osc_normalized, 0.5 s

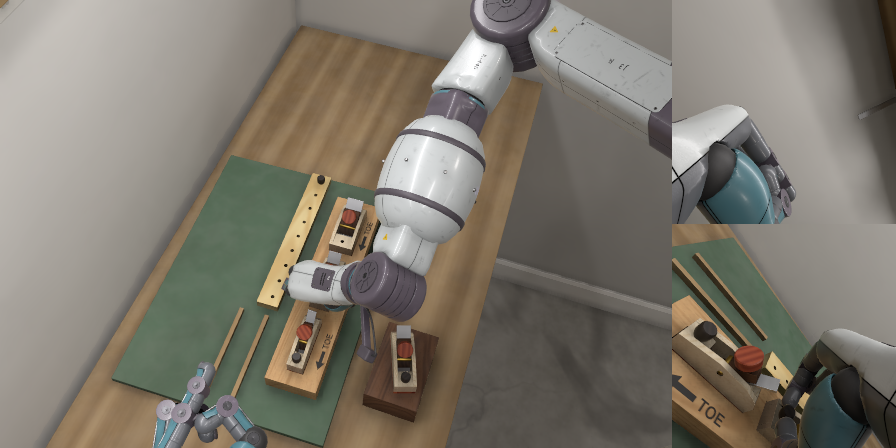R 618 -111 67, 8 -39 -92, 100 7 6, 3, tips 24 40 133, 27 73 136, 9 54 81. L 603 222 432, 34 -93 17, -94 -34 -1, 0, tips 29 -54 100, 26 -60 154, 8 -54 93. Base. Camera 369 444 1130, 22 -54 -81, -92 -38 1

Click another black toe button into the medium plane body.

[0.002, -0.008, -0.009, 0.362, 0.068, 0.003, 0.99, 0.000, 0.000, 0.000, 0.000, 0.000, 0.000, 0.000, 0.000, 0.000, 0.000, 0.000, 0.000, 0.000, 0.000, 0.000, 1.00, 0.000, 0.000, 0.000, 0.000, 0.000, 0.000, 0.000, 0.000, 0.000, 0.000, 0.000, 0.000]
